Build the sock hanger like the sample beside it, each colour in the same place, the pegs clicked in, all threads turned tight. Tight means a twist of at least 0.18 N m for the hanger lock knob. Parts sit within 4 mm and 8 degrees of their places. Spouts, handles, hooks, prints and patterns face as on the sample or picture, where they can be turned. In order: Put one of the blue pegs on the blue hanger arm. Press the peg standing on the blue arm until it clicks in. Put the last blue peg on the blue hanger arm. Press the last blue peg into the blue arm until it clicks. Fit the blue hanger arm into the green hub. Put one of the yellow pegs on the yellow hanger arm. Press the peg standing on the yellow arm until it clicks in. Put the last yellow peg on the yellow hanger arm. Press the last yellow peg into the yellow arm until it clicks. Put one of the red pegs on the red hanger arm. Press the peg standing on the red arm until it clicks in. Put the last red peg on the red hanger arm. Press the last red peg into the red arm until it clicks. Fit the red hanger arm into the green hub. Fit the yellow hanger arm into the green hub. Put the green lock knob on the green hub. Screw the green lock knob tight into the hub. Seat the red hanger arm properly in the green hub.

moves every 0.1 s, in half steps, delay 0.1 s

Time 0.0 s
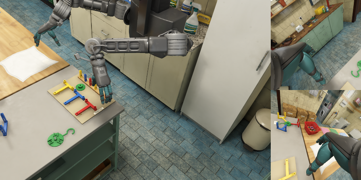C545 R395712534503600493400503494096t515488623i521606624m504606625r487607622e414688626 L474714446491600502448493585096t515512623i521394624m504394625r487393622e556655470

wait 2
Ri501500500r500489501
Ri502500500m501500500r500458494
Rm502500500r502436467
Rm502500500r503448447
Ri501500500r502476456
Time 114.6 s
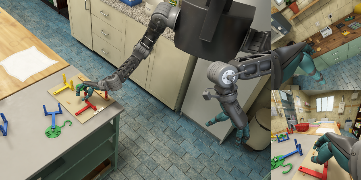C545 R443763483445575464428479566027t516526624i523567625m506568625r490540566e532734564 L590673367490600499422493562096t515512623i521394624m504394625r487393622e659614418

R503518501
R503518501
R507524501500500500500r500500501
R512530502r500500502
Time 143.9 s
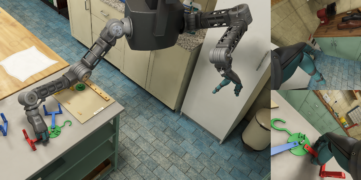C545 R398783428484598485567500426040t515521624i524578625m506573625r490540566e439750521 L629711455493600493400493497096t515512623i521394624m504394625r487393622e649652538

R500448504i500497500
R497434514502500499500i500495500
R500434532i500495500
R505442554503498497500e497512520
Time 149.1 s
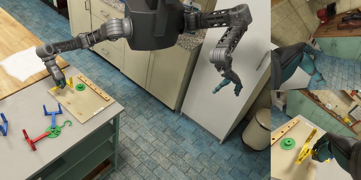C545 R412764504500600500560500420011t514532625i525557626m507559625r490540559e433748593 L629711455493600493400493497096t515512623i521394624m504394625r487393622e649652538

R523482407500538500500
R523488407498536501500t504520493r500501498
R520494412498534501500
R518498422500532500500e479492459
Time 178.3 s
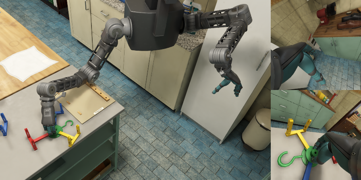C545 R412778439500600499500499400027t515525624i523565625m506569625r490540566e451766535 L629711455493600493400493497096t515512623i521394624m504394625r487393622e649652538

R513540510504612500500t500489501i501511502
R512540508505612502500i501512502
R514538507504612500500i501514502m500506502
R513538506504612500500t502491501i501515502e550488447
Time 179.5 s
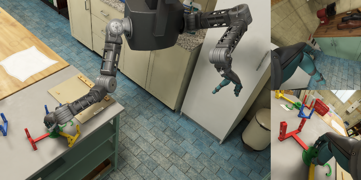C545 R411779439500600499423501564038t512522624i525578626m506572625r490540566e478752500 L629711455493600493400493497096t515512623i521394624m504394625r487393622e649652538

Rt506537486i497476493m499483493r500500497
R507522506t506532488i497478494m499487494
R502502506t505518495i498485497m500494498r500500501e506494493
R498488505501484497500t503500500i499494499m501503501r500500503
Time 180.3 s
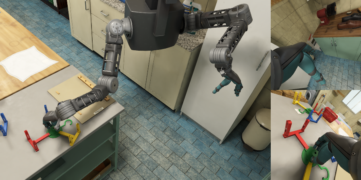C545 R411778439500600500405501532035t515523624i523573626m506572625r490540566e480758506 L629711455493600493400493497096t515512623i521394624m504394625r487393622e649652538

R496500502499392498500e434552594
R494500502498390496500t500501500m500499500
R497500503498390494500e437518569
R500500500498390494500
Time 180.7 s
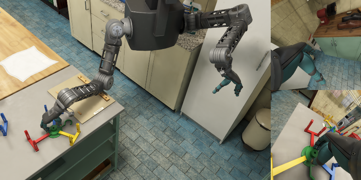C545 R411778440500600501412500453039t515520624i523573626m506574625r490540566e471768524 L629711456493600493400493497096t515512623i521394624m504394625r487393622e649652538

R497500499497390497500
R497500499497390497500
R500500500498390494500
R499500498498390494500
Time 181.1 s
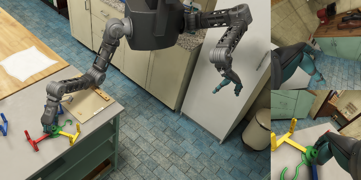C545 R412778440499600500484500401038t515520624i523573626m506573625r490540566e453766534 L629711456493600493400493497096t515512623i521394624m504394625r487393622e649652538

R499500498498390494500
R499500498500390496500e436440459
R499500498498390496500
R501498497498390496500
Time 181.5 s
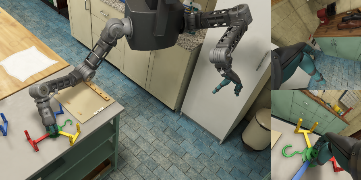C545 R412778439499600501553501415038t515520624i523573626m506573625r490540566e442757529 L629711456493600493400493497096t515512623i521394624m504394625r487393622e649652538

R502500499498392496500
R498500501498408496500t500503500i500497500m500499500
R496500502499450498500t501512498i500493499m500495499r500500498
R497504503t500504499i500497499m500499500r500499500
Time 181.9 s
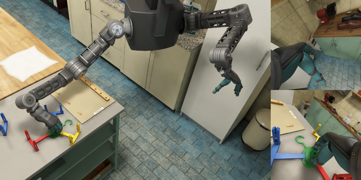C545 R412778439500600500598500480036t515521624i523572626m506573625r490540566e433738514 L629711455493600493400493497096t515512623i521394624m504394625r487393622e649652538

R500514506t501514497i500493498m500493498r500500498e494498507
R502520506t499496501i500502500m500500501r500500501e492502512
R502524506
R505532507500516500500t499493502i500503501m500502501
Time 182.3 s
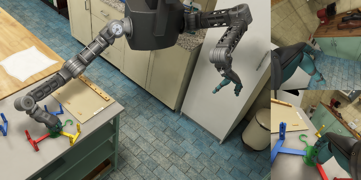C545 R412779439500600500598500482025t516529623i524568625m506569624r490540565e432737516 L629711455493600493400493497096t515512623i521394624m504394625r487393622e649652538

R506534509503558501500t499491502i500503501
R506534510503594503500t498490502
R506536510503610503500t497489502i500504502m500503502e539596586
R506536510503614501500t497489502e555590577
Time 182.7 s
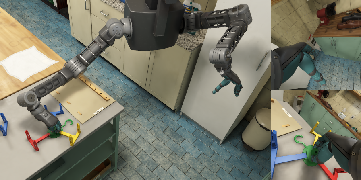C545 R412779439499600500585500448025t516528623i524568624m506568624r490540566e433747526 L629711455493600493400493497096t515512623i521394624m504394625r487393622e649652538

R506536510503614501500t497488502i500506502m500504502e564580567
R507538512505612502500i500508502m500505502e569570554
R507538512505612502500t498488502i500509502e575560536
R509540511505612502500t498488501i500510502m500506502e581550519
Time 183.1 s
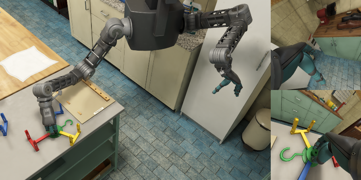C545 R413779439500600499510499401026t515526624i523566625m506568625r490540566e448765539 L629711455493600493400493497096t515512623i521394624m504394625r487393622e649652538

R509540511504614500500t499488501i500511502
R510540509504612500500t499487501i500512502m500506502
R510538509505612502500i501513502m500507502
R510538509505612502500t500490501i501514502
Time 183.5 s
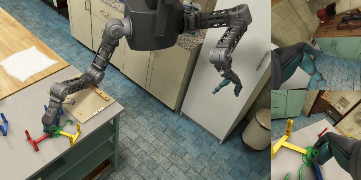C545 R413779439500600498442499418029t514523624i523565625m506568625r490540566e459769536 L629711455493600493400493497096t515512623i521394624m504394625r487393622e649652538

R509536507504612500500i501515502m501507502
R507534508506612500500t501504500i502516502e565476422
R507534506506612500500t501508499i502516502m501506503
R507532506506610498500t501509499i502516502
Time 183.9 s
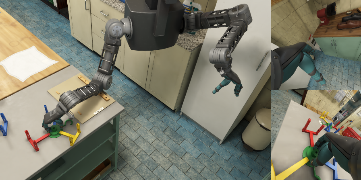C545 R412779439499600498400499496039t514516625i523567624m506571625r490540566e475764516 L629711455493600493400493497096t515512623i521394624m504394625r487393622e649652538

R505530507506610498500t501505499i502514502m501505502
R506530509504594498500t501510498i500501501m500497500r500500499e519434419
R506530509503552497500t501518496i500495499m500492498r500500497e516460455
Rt502525493i499490498m499488497
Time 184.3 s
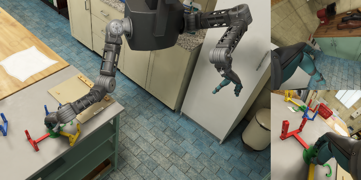C545 R412780439498600499422499563032t515524624i523569624m506573625r490540566e478752501 L629711455493600493400493497096t515512623i521394624m504394625r487393622e649652538

Rr500500497
Rt503521494i499492499m500492498r500500497
R506520510t503520495i499493499m500494498
R500500511t503513497i499497500m500497499r500500501e506494493
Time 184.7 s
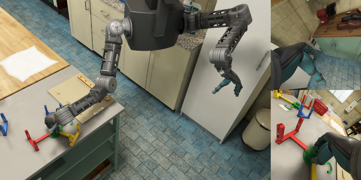C545 R411780439498600499423499564030t513523624i524568624m506569624r490540562e478752501 L629711455493600493400493497096t515512623i521394624m504394625r487393622e649652538

R495488509500486496500t502502500i499503501m500502501r500500504
R493490505498444496500t501496500i500506501m500504501r500500505
R494498502499408498500t500491501i501507501m500505501
R500504504499392498500i501504501
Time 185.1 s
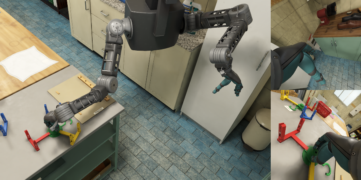C545 R411778440500600499413501549029t515526624i523570625m506570625r490540565e480755503 L629711455493600493400493497096t515512623i521394624m504394625r487393622e649652538

R499502503499390498500i500501500e473558587
R496500502499392498500e432548594
R494498502498392496500t500501500
R497500503498390494500t500501500e437518569
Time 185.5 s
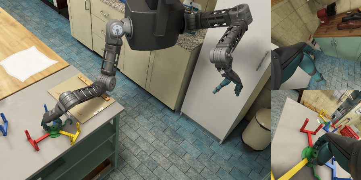C545 R411778440500600500404500472039t515520624i524573625m506574625r490540566e474767521 L629711455493600493400493497096t515512623i521394624m504394625r487393622e649652538

R500500500498390494500
R497500499498390496500
R497500499497390497500
R497500499498390494500
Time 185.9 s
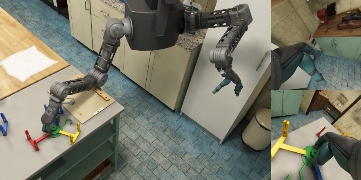C545 R412778440499600501465501406038t515521624i524573625m506574625r490540566e456768534 L629711455493600493400493497096t515512623i521394624m504394625r487393622e649652538

R500500500498390494500
R499498498498390494500
R499500498498392496500
R501500497498392496500e444430447
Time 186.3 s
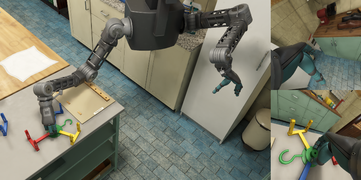C545 R412778440499600500535501406038t515521624i524573625m506574625r490540566e444761532 L629711456493600493400493497096t515512623i521394624m504394625r487393622e649652538

R502500499498390496500
R502500499498390496500
R498500501498408496500t500502500i500499500m500499500
R496500502499450498500t501514497i499494499m500493498r500500498
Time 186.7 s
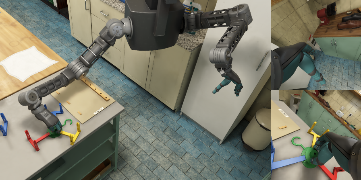C545 R413779439500600500595500469038t515521624i524573625m506574625r490540566e433740516 L629711455493600493400493497096t515512623i521394624m504394625r487393622e649652538

R497506503t502528492i499486497m500486496r500500497
R500516504t503536486i498482495m500482493r500500497e493498505
R500520504t499493502i501501501m500503502r500500502e493502509
R503528507t499490502m500505502e497508510
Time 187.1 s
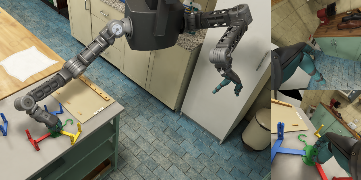C545 R412779439500600500598500482021t516532622i524569625m506566623r490540563e432737516 L629711455493600493400493497096t515512623i521394624m504394625r487393622e649652538

R505534511503516501500t499488503i500501501m500505503
R505534511503558503500t499488502m500505502
R505534513503594503500t500488503
R506536515503610503500t499487502e536596589
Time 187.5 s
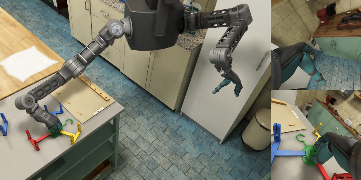C545 R412780439500600500594500465025t516529623i524569625m506568625r490540566e432742521 L629711455493600493400493497096t515512623i521394624m504394625r487393622e649652538

R505536513505614502500t500487502i500503501m500506502e551590578
R507538512505614502500t500486502i500504502e562580568
R509538511503614503500i500506502m501507502e569570554
R509538511503612501500t500487502i500507502e576560538
